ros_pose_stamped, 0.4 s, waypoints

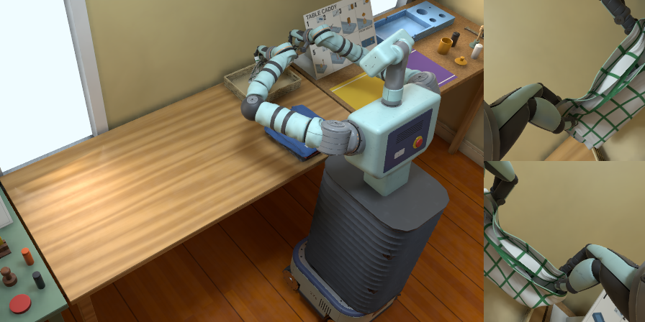R 656 -87 222, 34 0 -94, 94 -1 34, 1, tips 8 27 105, 17 39 104, 4 43 106. L 659 77 205, 34 0 -94, -94 1 -34, 2, tips 15 -26 105, 18 -41 105, 4 -41 105. Base. Camera -647 1264 1491, 51 -45 -73, -61 -79 6
right_pose: {position: {x: 0.6557, y: -0.0871, z: 0.2216}, orientation: {x: 0.701, y: 0.693, z: 0.121, w: 0.121}}
right_gripper: {position: 0.0014}
right_thumb: {thumb_x: 0.0081, thumb_y: 0.0267, thumb_z: 0.1054}
right_index: {index_x: 0.0173, index_y: 0.0388, index_z: 0.1043}
right_middle: {middle_x: 0.0043, middle_y: 0.0427, middle_z: 0.1065}
left_pose: {position: {x: 0.6594, y: 0.0771, z: 0.2051}, orientation: {x: -0.693, y: 0.700, z: -0.119, w: 0.122}}
left_gripper: {position: 0.0021}
left_thumb: {thumb_x: 0.0155, thumb_y: -0.0263, thumb_z: 0.1048}
left_index: {index_x: 0.0177, index_y: -0.0412, index_z: 0.1051}
left_middle: {middle_x: 0.0036, middle_y: -0.0408, middle_z: 0.1052}
base: {forward: 0.0000, left: 0.0000, turn_left: 0.000}

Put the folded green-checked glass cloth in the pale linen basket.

right_pose: {position: {x: 0.7749, y: -0.0879, z: 0.1585}, orientation: {x: 0.694, y: 0.686, z: 0.154, w: 0.157}}
right_gripper: {position: 0.0000}
right_thumb: {thumb_x: 0.0143, thumb_y: 0.0486, thumb_z: 0.0984}
right_index: {index_x: 0.0163, index_y: 0.0295, index_z: 0.1002}
right_middle: {middle_x: 0.0042, middle_y: 0.0351, middle_z: 0.1024}
left_pose: {position: {x: 0.7777, y: 0.0759, z: 0.1414}, orientation: {x: -0.687, y: 0.693, z: -0.154, w: 0.154}}
left_gripper: {position: 0.0000}
left_thumb: {thumb_x: 0.0143, thumb_y: -0.0443, thumb_z: 0.0986}
left_index: {index_x: 0.0162, index_y: -0.0318, index_z: 0.1010}
left_middle: {middle_x: 0.0036, middle_y: -0.0366, middle_z: 0.1026}
base: {forward: 0.0000, left: -0.0002, turn_left: -0.001}
